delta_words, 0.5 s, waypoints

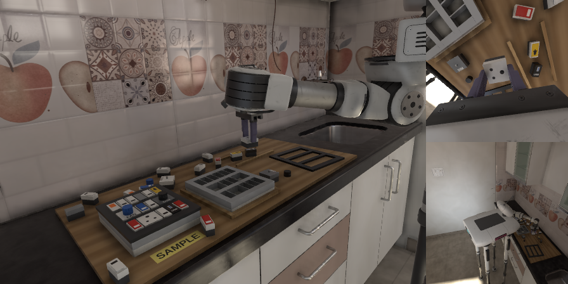R 115 265 974, 0 100 0, -41 0 91, 44. Base. Camera 1219, -2 27 96, 100 7 0

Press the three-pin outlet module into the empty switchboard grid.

R left 55 down 1 near 199 ccw 14 close 13 B500500500
